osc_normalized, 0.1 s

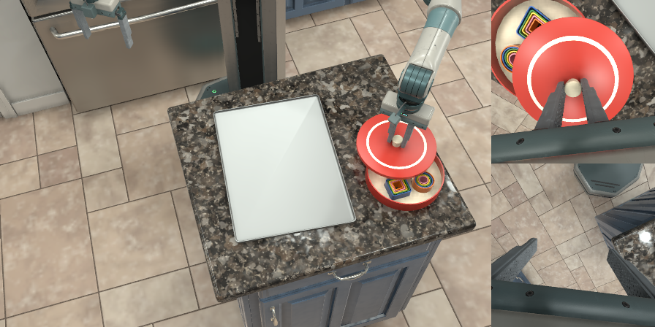R 469 -229 235, 0 0 -100, 0 100 0, 128. L 474 651 87, -1 -2 -100, -16 -99 2, 29. Base. Camera 1483 633 1481, -49 -22 -84, -33 94 -6

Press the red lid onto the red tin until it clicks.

[0.000, 0.000, 0.000, 0.000, 0.000, 0.000, -1.00, 0.078, 0.051, -0.015, 0.000, 0.000, 0.000, 0.70, 0.000, 0.000, 0.000]
